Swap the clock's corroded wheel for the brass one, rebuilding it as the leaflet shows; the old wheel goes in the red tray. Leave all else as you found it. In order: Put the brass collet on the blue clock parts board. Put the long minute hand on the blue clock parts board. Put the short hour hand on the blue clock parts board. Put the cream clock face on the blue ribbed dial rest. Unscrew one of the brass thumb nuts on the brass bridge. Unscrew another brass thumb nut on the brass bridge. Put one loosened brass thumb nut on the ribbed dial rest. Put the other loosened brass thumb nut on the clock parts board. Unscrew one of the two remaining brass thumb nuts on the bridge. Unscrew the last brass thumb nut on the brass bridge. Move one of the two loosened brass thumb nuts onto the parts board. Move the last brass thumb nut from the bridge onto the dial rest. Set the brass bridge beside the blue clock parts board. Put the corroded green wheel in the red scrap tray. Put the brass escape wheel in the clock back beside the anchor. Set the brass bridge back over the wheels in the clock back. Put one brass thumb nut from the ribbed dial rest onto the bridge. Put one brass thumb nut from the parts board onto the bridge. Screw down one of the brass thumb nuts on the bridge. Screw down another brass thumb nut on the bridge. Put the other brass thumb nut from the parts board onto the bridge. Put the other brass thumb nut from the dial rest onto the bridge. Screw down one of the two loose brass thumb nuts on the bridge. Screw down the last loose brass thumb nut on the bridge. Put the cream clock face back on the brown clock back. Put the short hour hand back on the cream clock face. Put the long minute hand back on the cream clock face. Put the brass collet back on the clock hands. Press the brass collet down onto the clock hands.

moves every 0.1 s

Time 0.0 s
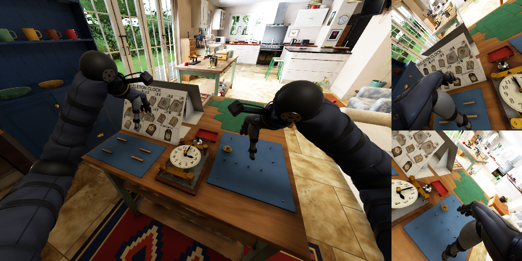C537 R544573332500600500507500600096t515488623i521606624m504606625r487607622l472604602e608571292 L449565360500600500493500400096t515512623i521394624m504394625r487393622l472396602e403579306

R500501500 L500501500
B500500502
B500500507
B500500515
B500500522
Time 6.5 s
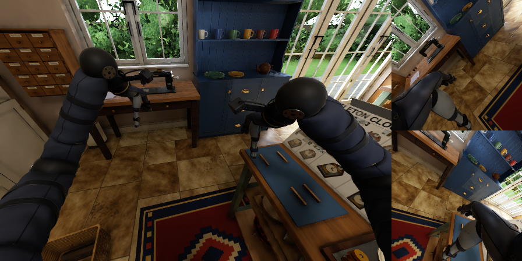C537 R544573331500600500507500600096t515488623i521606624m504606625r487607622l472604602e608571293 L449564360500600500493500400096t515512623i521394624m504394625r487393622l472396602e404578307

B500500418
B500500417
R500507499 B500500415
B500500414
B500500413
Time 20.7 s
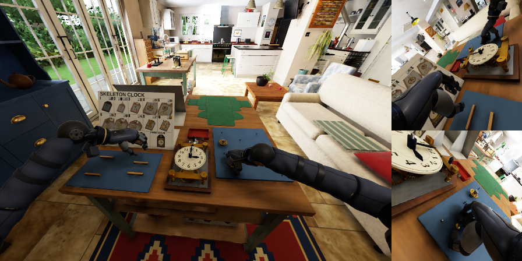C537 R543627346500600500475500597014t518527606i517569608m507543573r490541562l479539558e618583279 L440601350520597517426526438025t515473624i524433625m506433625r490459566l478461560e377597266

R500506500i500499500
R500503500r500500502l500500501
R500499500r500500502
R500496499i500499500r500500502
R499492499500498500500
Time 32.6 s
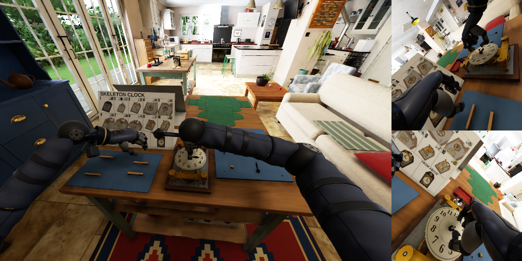C537 R495603347500600500504500600013t517526606i517567608m506543574r490540566l478539560e573572309 L440601350520597517426526438025t515473624i524433625m506433625r490459566l478461560e377597266

R500507500500501500500
hold
hold
hold
R501516500
R502523500
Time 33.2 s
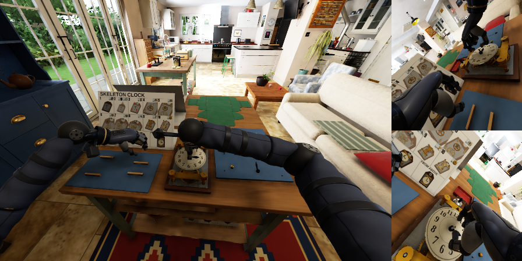C537 R495604347500600500504500600013t517526606i517567608m506543574r490540566l478539560e572573309 L440601350520597517426526438025t515473624i524433625m506433625r490459566l478461560e377597266

R502525500
R501522500
R500518500
R500514500
hold
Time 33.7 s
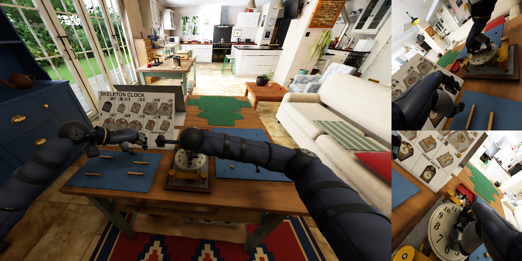C537 R495610348500600500504500600013t517526606i517567608m506543574r490540566l478539560e573577309 L440601350520597517426526438025t515473624i524433625m506433625r490459566l478461560e377597266

hold
Rt500504500i500496500
Rt500505500i500495500
hold
Ri501496500
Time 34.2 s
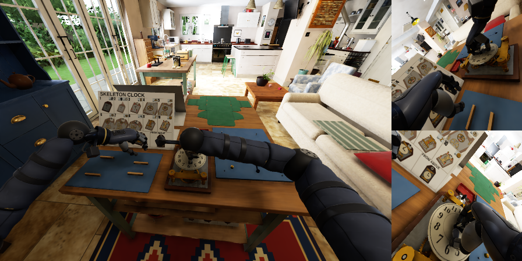C537 R495611348500600500505500600007t517531606i518563607m506543574r490540566l478539560e573577308 L440601350520597517426526438025t515473624i524433625m506433625r490459566l478461560e377597266

Rt500502500i500496500
Rt500497500i500496500
Ri500496500
Ri500495500
hold
Rt501507498i501495497m500501499r500500499l501500499
